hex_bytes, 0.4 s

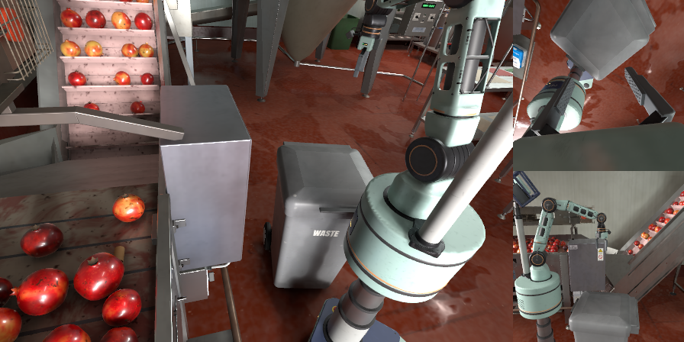R 431 331 1103, 0 100 0, 51 0 86, 80. Camera 1710, 5 61 79, 100 -8 0

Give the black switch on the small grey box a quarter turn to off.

80A8079E3800800800000
